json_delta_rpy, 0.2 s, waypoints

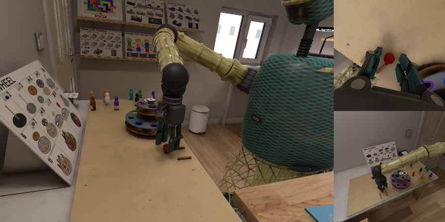R 652 58 936, 0 -1 -100, 42 -91 0, 46. Camera 883 577 1282, -36 -86 -38, -93 35 9

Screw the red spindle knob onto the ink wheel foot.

{"arm": {"position": {"x": -0.7, "y": 0.2, "z": -14.2}, "rotation": {"roll": 0.0, "pitch": -0.2, "yaw": 0.0}}}
